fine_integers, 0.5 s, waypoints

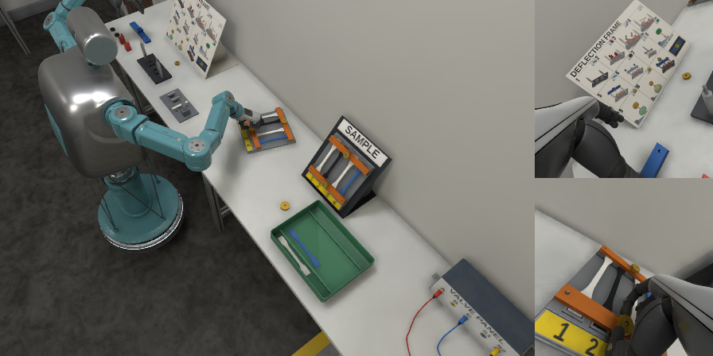R 549 -367 32, 1 1 -100, 87 -50 0, 10, tips 19 29 107, 21 62 108, 7 45 63. L 429 504 171, 0 0 -100, -94 33 0, 96, tips 15 12 123, 21 -106 124, 4 -106 125. Base. Camera -35 -1287 1281, 32 45 -83, 81 -59 0
54890,-36716,3160,-27166,-15694,-147,993,1883,2862,10719,2137,6216,10849,663,4492,6288,42864,50384,17126,-18119,25650,15,9600,1518,1200,12309,2117,-10566,12424,410,-10620,12530,0,0,0

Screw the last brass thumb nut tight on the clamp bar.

54910,-36724,3138,-27209,-15534,-130,0,2219,3844,10254,1999,4904,10138,665,4494,6278,42826,50323,17173,-18026,25724,-3,9600,1518,1200,12309,2119,-10566,12424,410,-10620,12530,-7,-60,-7
